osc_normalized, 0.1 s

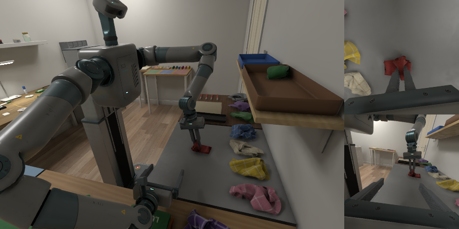R 401 -302 854, 0 97 -24, 100 0 -1, 124. L 491 -17 786, 22 -1 -98, -97 7 -22, 13. Camera 591 -769 1377, -27 85 -46, 96 28 -5

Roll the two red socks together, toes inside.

[0.038, 0.045, 0.025, 0.032, -0.006, 0.000, -0.84, 0.000, -0.001, 0.047, 0.005, 0.039, 0.002, 0.83]
